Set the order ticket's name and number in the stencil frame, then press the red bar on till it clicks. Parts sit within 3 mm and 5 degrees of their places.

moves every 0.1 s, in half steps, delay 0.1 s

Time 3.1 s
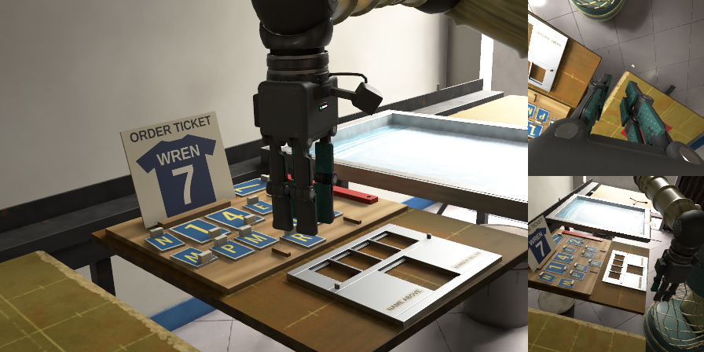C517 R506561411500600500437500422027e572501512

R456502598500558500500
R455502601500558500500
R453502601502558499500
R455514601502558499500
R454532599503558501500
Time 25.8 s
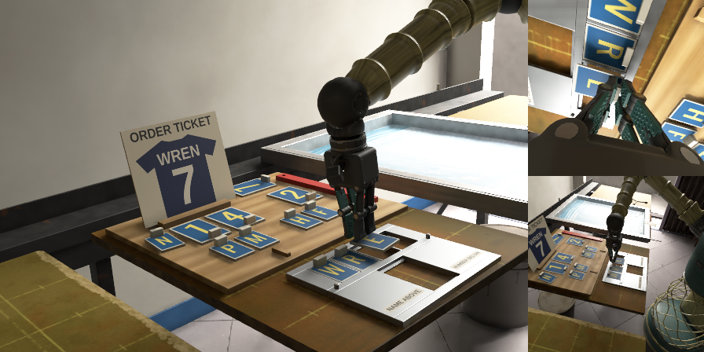C517 R538607506511599502432506573009e624507568

hold
hold
R502504499
R502510499501498497500
R500510500
R498508501
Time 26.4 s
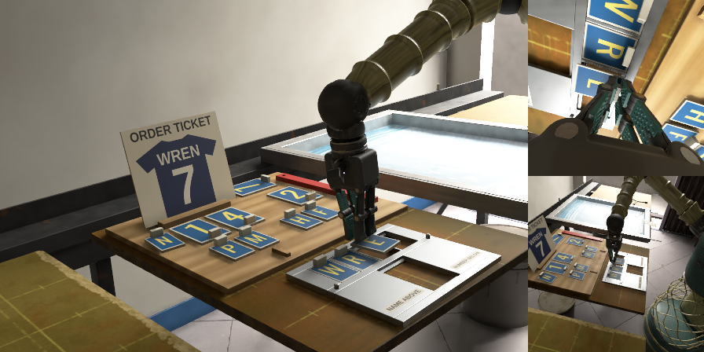C517 R538609506512599502431507572009e623507568

R497504499
R496502499501500502500
R496504499500500506500
R500506500497500511500
R504506501497500516500
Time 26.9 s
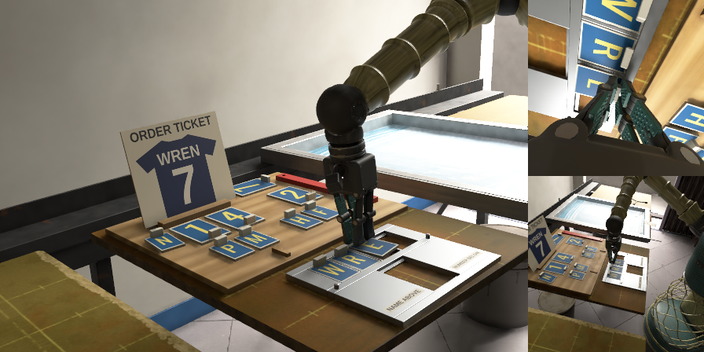C517 R538610506509600502431505572009e625508569

R506506500497500516500
hold
hold
hold
R500500500500500500518
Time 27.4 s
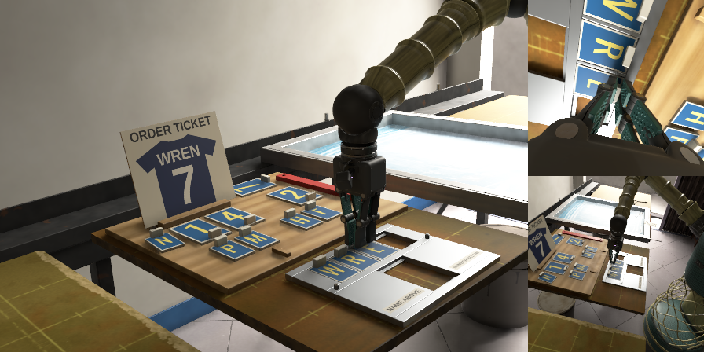C517 R538611506501600500431500572009e629509572

hold
hold
R499500498
hold
R499494498
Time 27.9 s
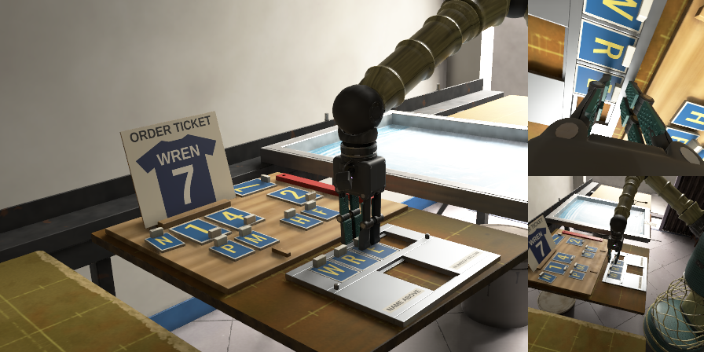C517 R539611506501600500431500572027e629509572

R498484501
R486466502
R468454504500502500500
R440454509
R416464514500502500500
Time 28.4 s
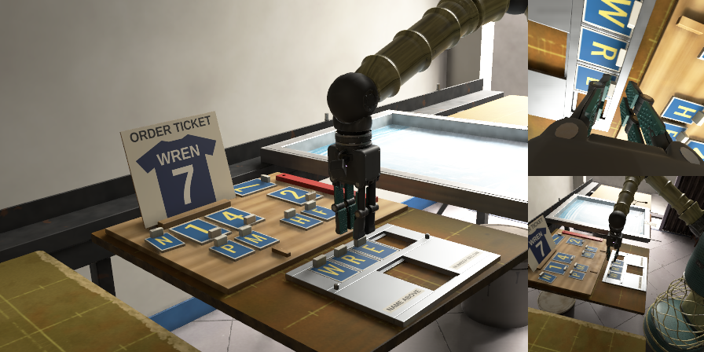C517 R533603507501600500432500573027e626506569

R397482519500504500500
R385494520500506500500
R381500522
R381502522501504502500
R381502522501504504500
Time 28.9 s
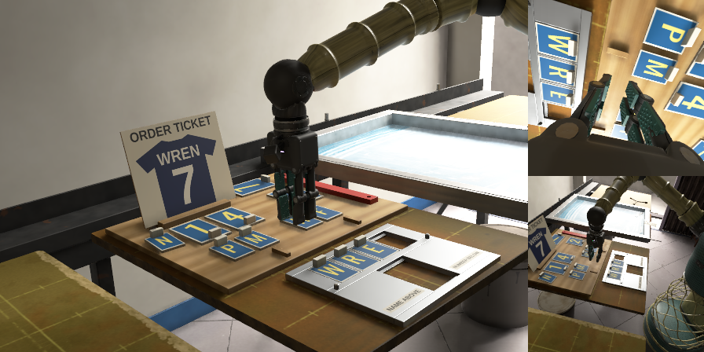C517 R504599513502600499434502575027e606509559

R381502522503504503500
R381500522503506501500
R379500522501506502500
R379502522
R381504522501504504500
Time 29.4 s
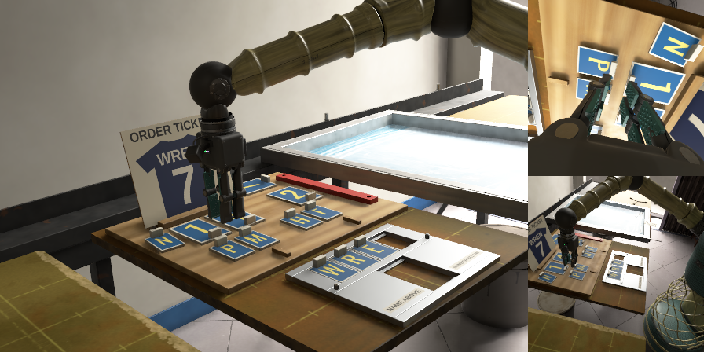C517 R470599518501600499438501578027e582519543

R387502520
R399502518503504501500
R423502514503504501500
R448502508
R473500507503502503500
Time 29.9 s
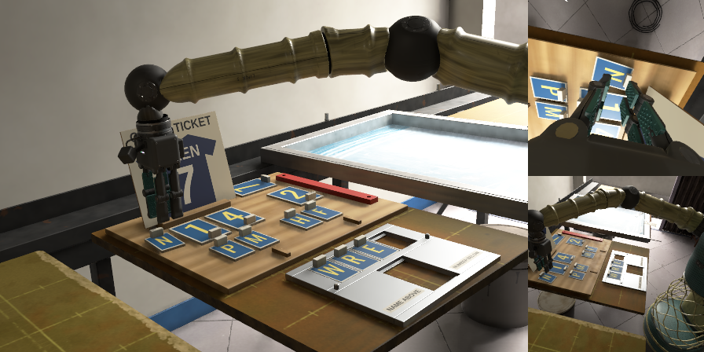C517 R444600523501600499440502580027e563535522

R490500503
R498500501
hold
hold
hold
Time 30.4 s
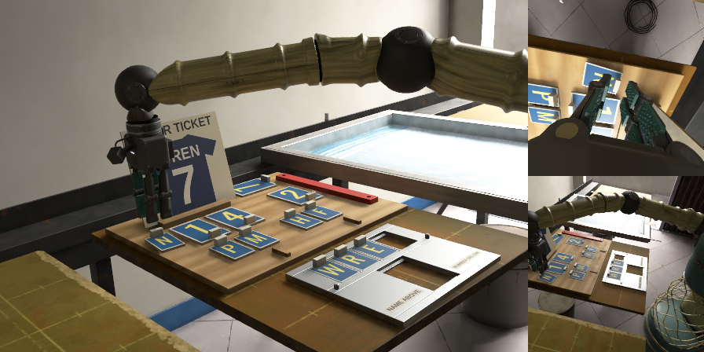C517 R442600523500600500441500581027e562535520

R500506500
R501516502
R501532502
R499542504
R499536503
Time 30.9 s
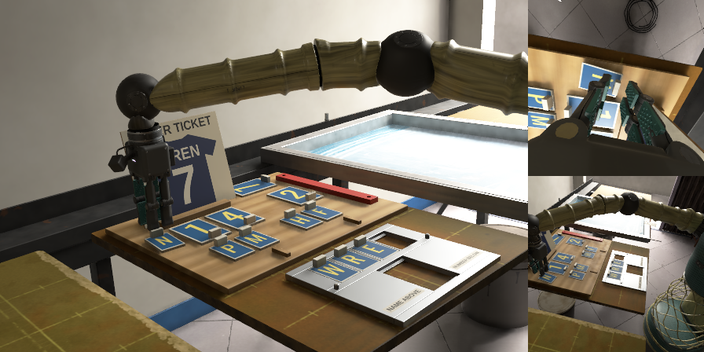C517 R442606524500600500441500581027e562538521

R500522500500500500473
R502508499
hold
hold
hold
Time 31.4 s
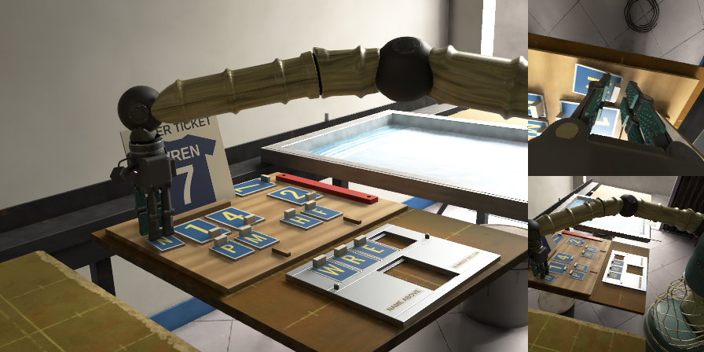C517 R442609524500600500441500581022e562540522

hold
hold
hold
R499498498
R499492498
R502484499
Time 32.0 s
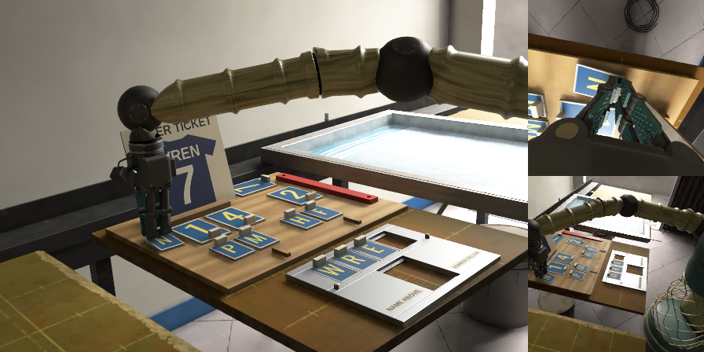C517 R442609524500600500441500581009e561540521

R506468498
R514456498
R535458497
R560468496499498498500
R589482495499496496500e570436574
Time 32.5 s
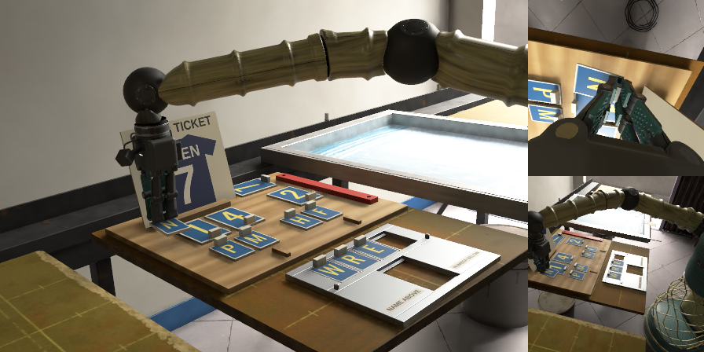C517 R449599523500600501440499580009e569529530

R606492491498496494500e582436579
R618496489498496494500
R621498491498496494500
R623500490498496494500
R623500490498496494500
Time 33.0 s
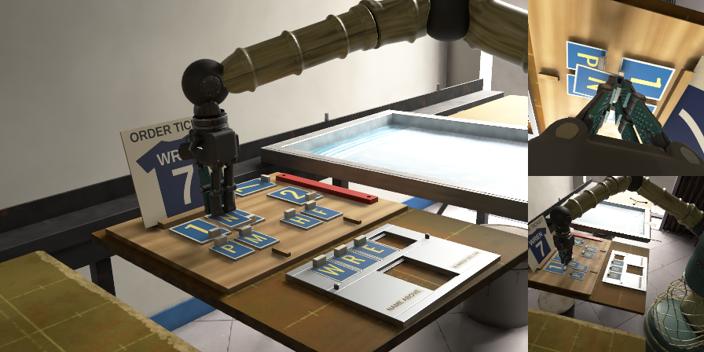C517 R480599521503600501437501578009e592514551

R623500490500496494500
R622500488500496494500
R620500489500496494500
R621500491500496494500
R621500491500496494500
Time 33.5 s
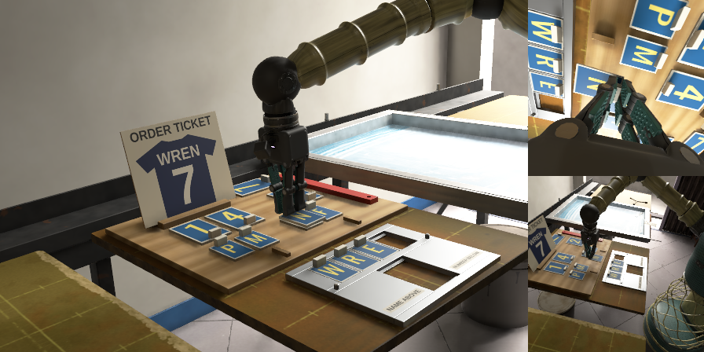C517 R514599519506600502434503575009e616507565

R620500489498496492500
R618500489498496492500
R610502490500496494500
R588514493
R561528495501498496500
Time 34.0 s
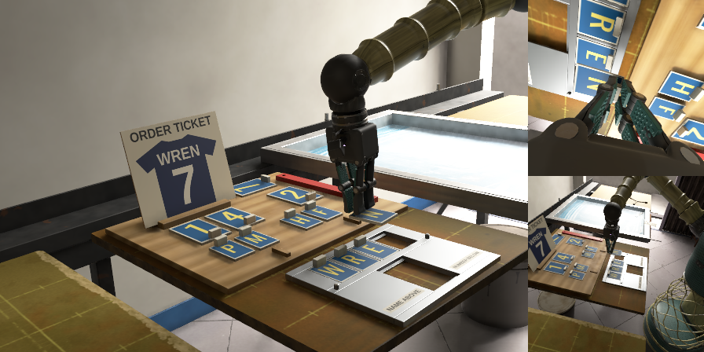C517 R544600516510600502432505573009e637507574

R535538497
R515538500
R504524499
hold
R499500498
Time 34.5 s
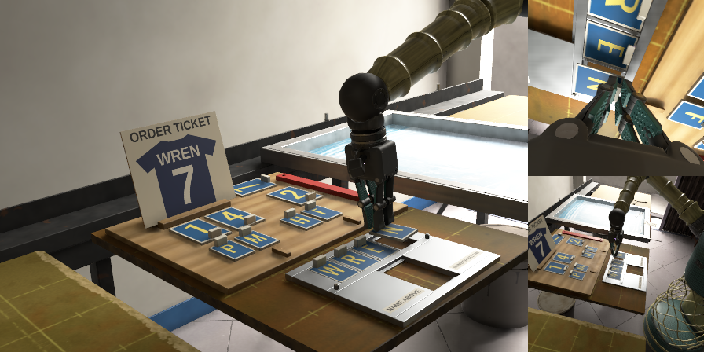C517 R549607516511599502432506573009e638509575

hold
R500500500
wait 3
R499504498
R499508498501498497500
R497510499
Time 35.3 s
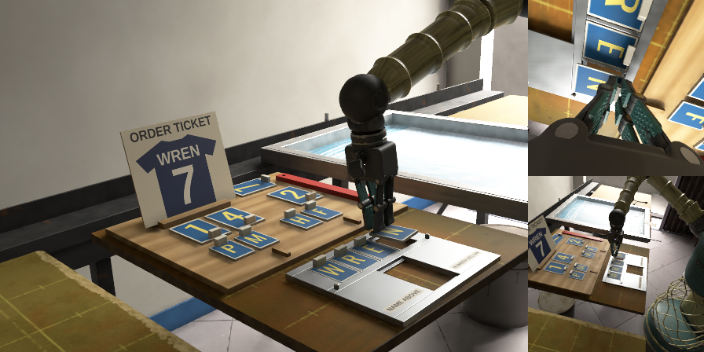C517 R549608516512599502431507572009e637509575

R497508499
R497504499
R496502499501500502500
R496504499500500506500
R500506500497500511500
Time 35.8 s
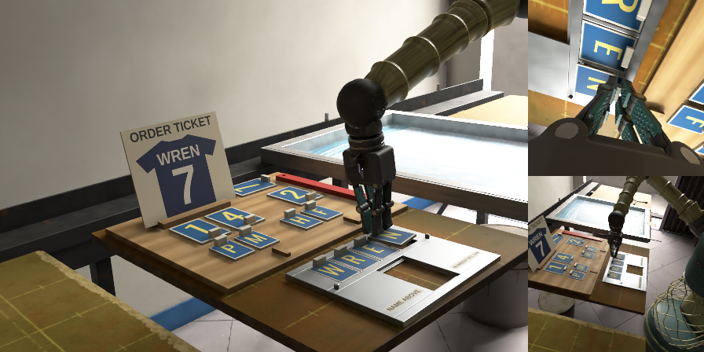C517 R548610516511599503431505572009e636510575

R504508501497500516500
R506506500497500516500
R504502499
R504500499
hold
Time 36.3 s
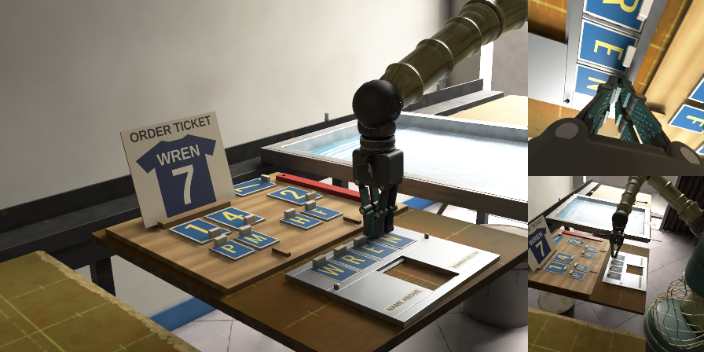C517 R549611516501600501431500572009e642512578

hold
R500500500500500500518
hold
hold
hold
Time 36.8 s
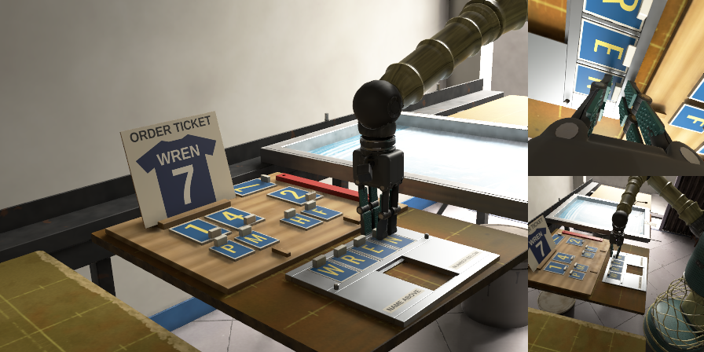C517 R549611516501600500431500572027e643512578

R499498498
R499492498
R499484503
R492466513500494500500
R482452529500484500500
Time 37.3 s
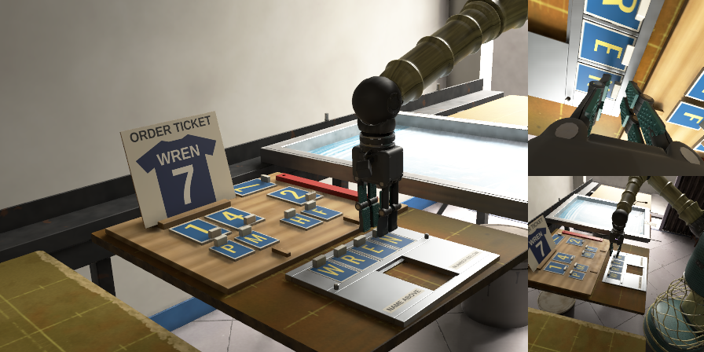C517 R548607518501600501429500571027e644511578

R467454553500472500500
R453466576500462500500
R442484594500454500500
R436496602500448500500
R435500605500446500500
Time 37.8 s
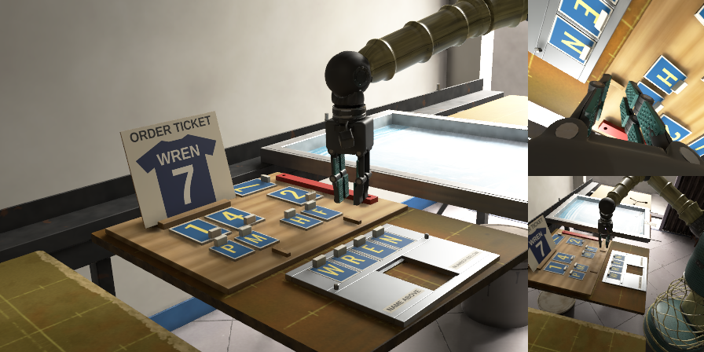C517 R534600539501600500408501540027e644515580

R435502605501446502500
R435502605501446502500
R435500605503446501500
R434500603503446501500
R434500603501446502500
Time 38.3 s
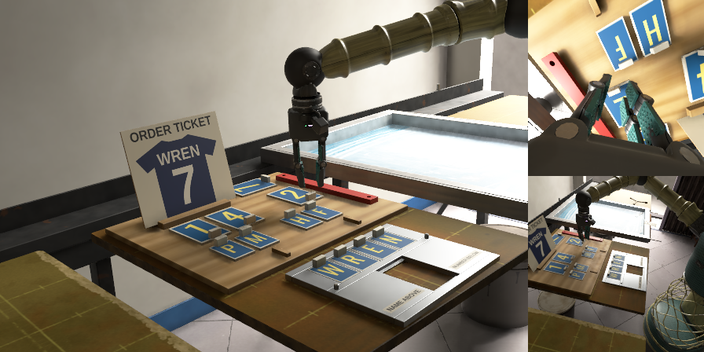C517 R516600568501600500401501489027e634521579

R435500605501446502500
R435502605503448501500
R438500600503450501500
R442500588503454501500
R456500567503464501500
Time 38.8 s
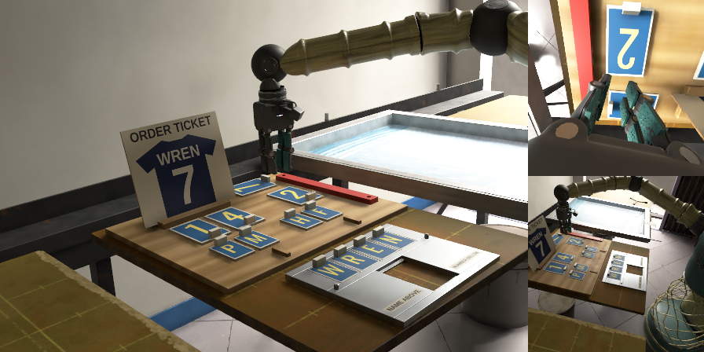C517 R499600596501600499417500444027e617530574

R470500543503476501500
R484498522503488501500
R494498506503496501500
hold
hold
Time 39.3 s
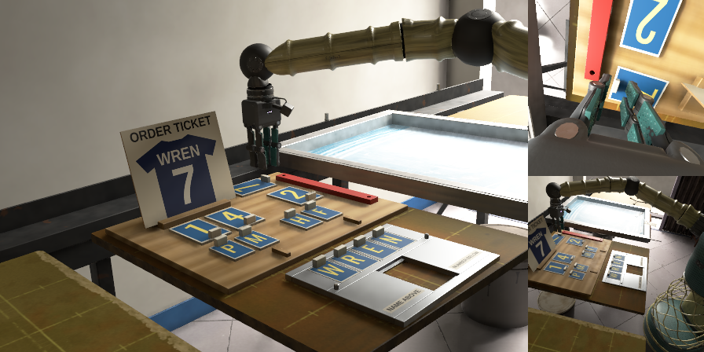C517 R495600602500600500424500435027e611532572

hold
R498504501
R496512501500498500500
R496526501
R496536501
R498536501
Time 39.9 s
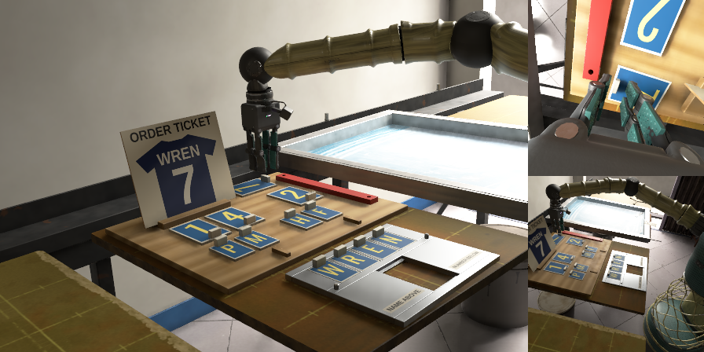C517 R494604603500600500425500434027e610535572

R500526500500500500473
R500512500
hold
hold
R501496497
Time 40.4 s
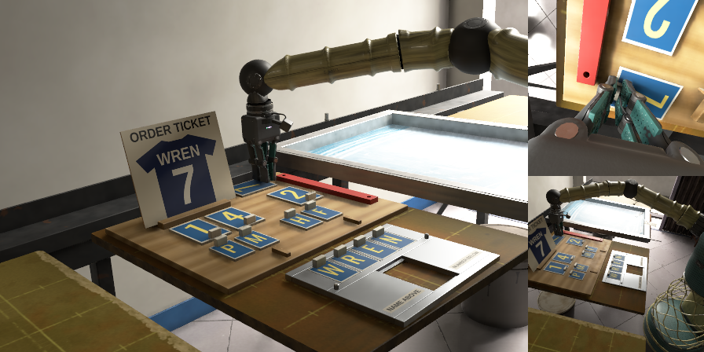C517 R494609603500600500425500434009e609537572

R501490497
R501482497
R503466495500502500500
R507454489500506500500
R519458473501514502500
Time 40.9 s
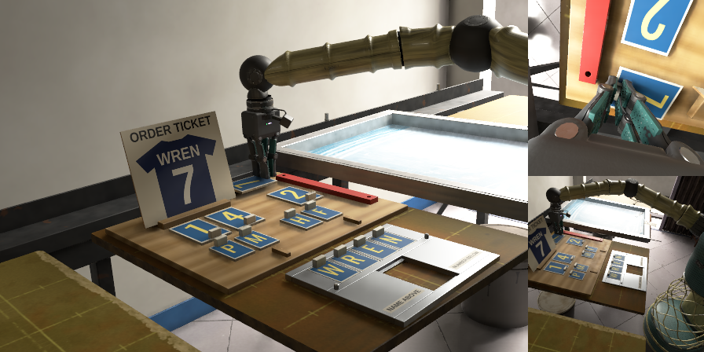C517 R494604602500600500424500435009e611533572

R531470454501522502500
R546484435501532502500
R558494418500542500500
R564498410500546500500
R564496406499548503500
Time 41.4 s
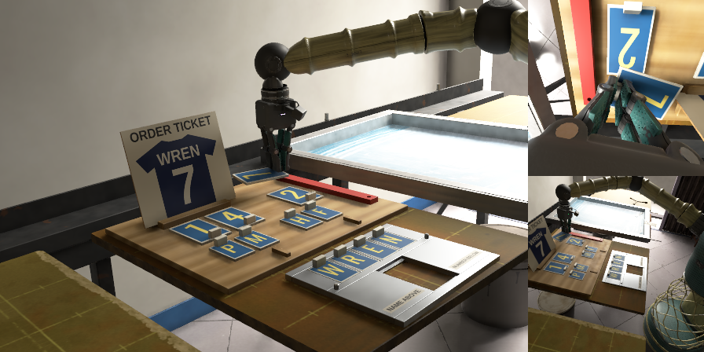C517 R506599586498600502408499460009e628525578

R564498404499548503500
R564498404500548500500
R561500403500548500500
R559498401500548500500
R559498401500548500500
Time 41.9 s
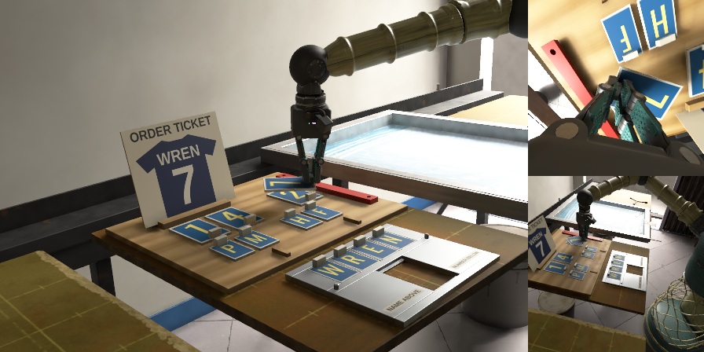C517 R524599560497600504400497504009e643518581

R558500399500548500500
R555500396502548499500
R552498395501548497500
R550498394501548497500
R549498392500546500500e488472483
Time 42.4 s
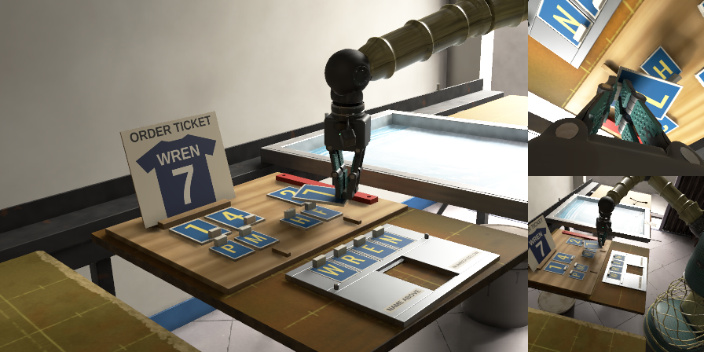C517 R539598533499600507412496548009e645510578

R549500392500540500500e484472482
R547500390499532498500e474468477
R544498387499520498500e466466473
R543498385500510500500e460466469
R543498385
